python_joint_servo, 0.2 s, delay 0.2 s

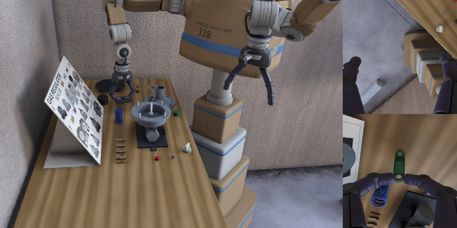R joints 95 39 -119 105 -63 -4 -2, 366 -296 70, 1 0 -100, -91 42 -1, 12, tips 0 -16 130, 0 13 130. L joints 137 31 -127 99 -75 36 -120, 398 294 321, 0 0 -100, 0 -100 0, 126, tips 0 75 146, 0 -74 147. Torso joints 551. Base. Camera 1215 617 714, -70 -52 -49, -62 78 5
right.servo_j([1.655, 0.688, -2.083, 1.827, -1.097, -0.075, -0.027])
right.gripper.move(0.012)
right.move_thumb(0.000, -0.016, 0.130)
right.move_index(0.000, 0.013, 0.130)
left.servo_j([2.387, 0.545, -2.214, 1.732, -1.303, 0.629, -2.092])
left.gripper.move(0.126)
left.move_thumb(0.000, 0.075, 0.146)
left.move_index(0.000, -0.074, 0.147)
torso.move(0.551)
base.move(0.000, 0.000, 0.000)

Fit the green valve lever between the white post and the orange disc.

right.servo_j([1.778, 0.547, -2.070, 1.844, -1.137, 0.052, -0.540])
right.gripper.move(0.000)
right.move_thumb(0.000, -0.009, 0.127)
right.move_index(0.000, 0.002, 0.125)
left.servo_j([2.384, 0.546, -2.214, 1.733, -1.300, 0.625, -2.090])
torso.move(0.552)
